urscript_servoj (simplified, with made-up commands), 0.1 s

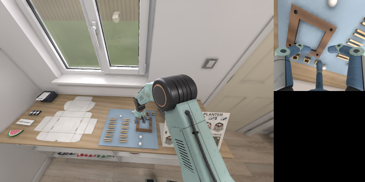R joints -24 44 97 -6 32 -53, 461 218 69, 1 0 -100, 14 99 0, 49, tips 0 -33 134, 29 16 134, -28 16 134. Torso joints 284. Base. Camera 54 215 790, 73 5 -69, 6 -100 0
servoj([-0.4220, 0.7594, 1.6988, -0.1026, 0.5620, -0.9292])
rq_move(167)
set_thumb([0.000, -0.033, 0.134])
set_index([0.029, 0.016, 0.134])
set_middle([-0.028, 0.016, 0.134])
set_torso([0.284])
set_base([0.000, 0.000, 0.0000])

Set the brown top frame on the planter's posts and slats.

servoj([-0.4464, 0.7875, 1.6916, -0.1091, 0.5424, -0.9932])
rq_move(166)
set_index([0.029, 0.016, 0.133])
set_middle([-0.028, 0.017, 0.134])
set_base([0.000, 0.000, -0.0001])
